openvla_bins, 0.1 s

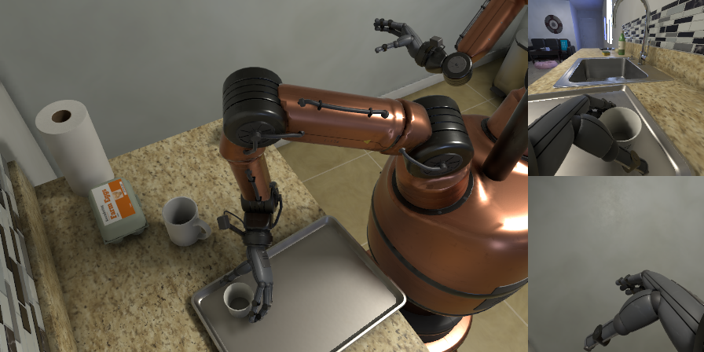R 299 -366 1150, -99 -4 16, 11 -88 47, 81, tips 13 -10 103, 18 89 104, 3 90 105, -11 90 102. L -53 254 903, -57 80 20, -65 -59 49, 81, tips 13 11 103, 18 -89 104, 3 -89 105, -11 -90 102. Camera 905, 0 -63 -78

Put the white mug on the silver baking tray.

128 128 128 128 128 128 255 128 128 128 128 128 128 128 128 128 128 128 128 131 123 125 128 128 128 255 128 128 128 128 128 128 128 128 128 128 128 128
